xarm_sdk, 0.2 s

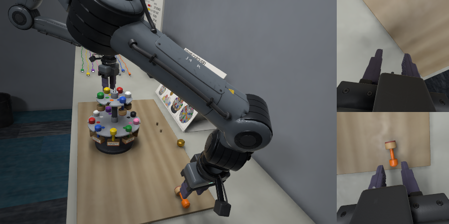R 442 -465 86, -7 36 -93, 98 19 0, 33. L 222 213 74, 0 0 -100, -65 -76 0, 40. Base. Camera 246 -852 537, 23 85 -48, 97 -20 11
right.set_servo_cartesian([442.1, -465.3, 86.1, -179.9, -21.5, 100.6])
right.set_gripper_position(294)
left.set_servo_cartesian([221.7, 213.0, 74.2, -179.9, 0.1, -40.3])
left.set_gripper_position(361)
base.move(0.0, 0.0, 0.0)

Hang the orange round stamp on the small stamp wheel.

right.set_servo_cartesian([442.5, -466.9, 70.0, -179.9, -22.3, 100.6])
left.set_servo_cartesian([222.3, 213.4, 74.1, -180.0, 0.1, -40.3])
base.move(-0.1, 0.0, 0.0)
